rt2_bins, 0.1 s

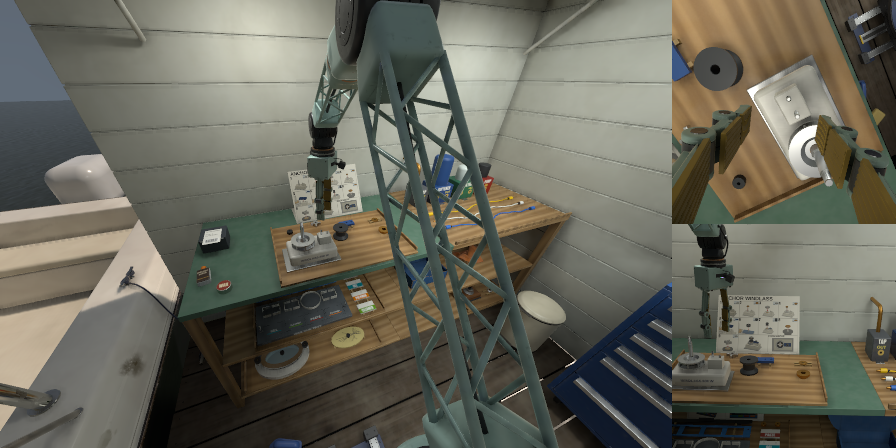R 872 -46 241, 0 1 -100, -81 58 1, 78. Base. Camera 64 181 722, 79 -27 -55, -33 -94 0

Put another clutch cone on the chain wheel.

0 130 111 120 128 128 128 142 128 128 128
